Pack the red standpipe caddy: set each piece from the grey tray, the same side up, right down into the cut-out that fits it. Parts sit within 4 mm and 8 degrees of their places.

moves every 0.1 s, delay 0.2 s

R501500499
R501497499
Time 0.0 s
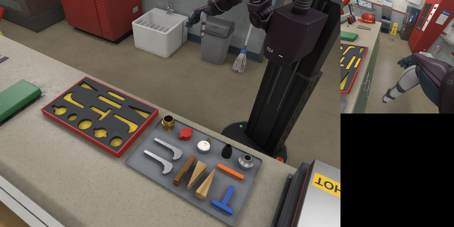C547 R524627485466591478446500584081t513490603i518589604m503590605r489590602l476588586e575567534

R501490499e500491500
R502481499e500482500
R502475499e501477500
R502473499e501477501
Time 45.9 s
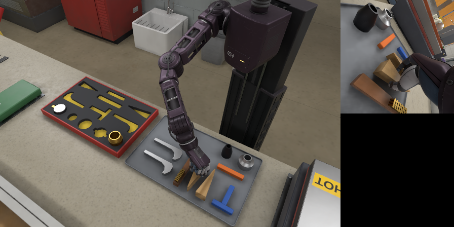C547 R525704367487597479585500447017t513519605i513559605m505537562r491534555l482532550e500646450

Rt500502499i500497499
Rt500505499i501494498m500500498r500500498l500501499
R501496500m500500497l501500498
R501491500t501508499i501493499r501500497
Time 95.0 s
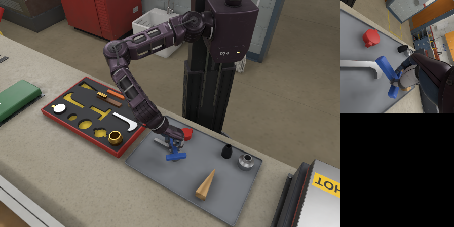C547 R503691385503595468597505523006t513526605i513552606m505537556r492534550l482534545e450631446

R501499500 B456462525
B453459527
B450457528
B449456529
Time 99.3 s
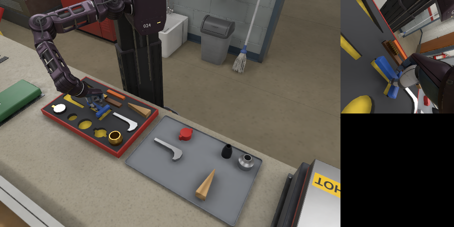C547 R420696444520596479552508585006t514526605i513552606m505537556r492535550l482534545e372624483

hold
R502501501500500501500
R503503502
R503505502499500501500
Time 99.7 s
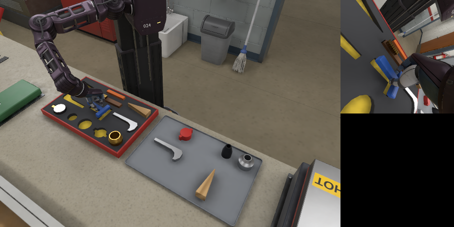C547 R420696444520596479552508585006t514526605i513552606m505537556r492535550l482534545e372624483

R502505501t500509498
R502504501500500501500
R504503501
R503502501500500498500
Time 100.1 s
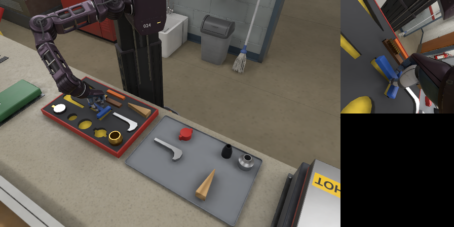C547 R421698444519596479552509585006t514525605i513552606m505537556r492535550l482534545e372624482

R501503501500500495500
R499504501500501493500
R498505501500500491500
R498504500500500492500
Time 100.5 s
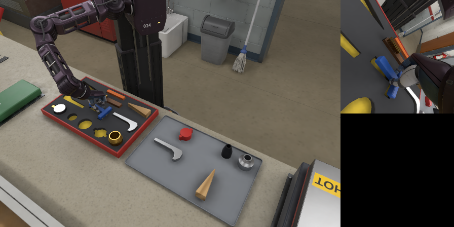C547 R421699444521595479552507585006t514525606i513551606m505537556r492535550l482534545e373625482

R498502500500500494500
hold
R500499501500500499500
hold
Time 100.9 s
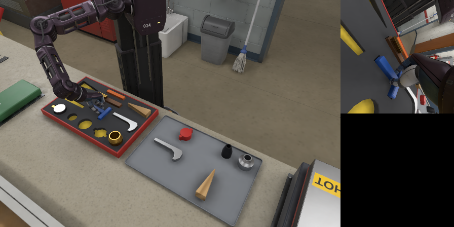C547 R421701444530593479553502585006t514525606i513551606m505537556r492535550l482534545e372626482

hold
Rt500505499i500495499
R501498500t500501500i500499500
R501493500t500498500i500502500
